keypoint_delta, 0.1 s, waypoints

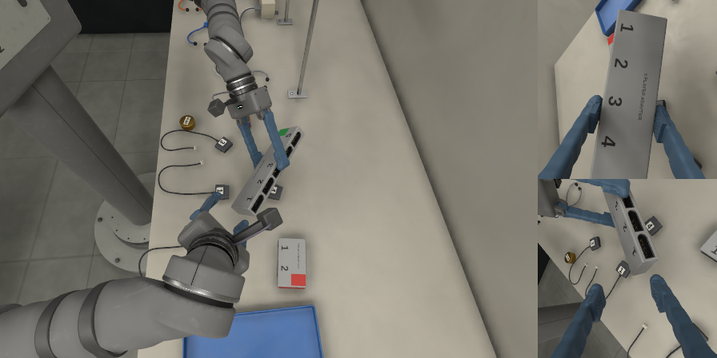R -57 521 192, 1 77 64, 69 46 -56, 60. L 28 573 341, 37 66 -66, -63 70 35, 64. Camera 1499, 4 89 46, 100 -4 0

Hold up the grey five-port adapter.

R574496548448483491448502510 L475496505522481484481479482
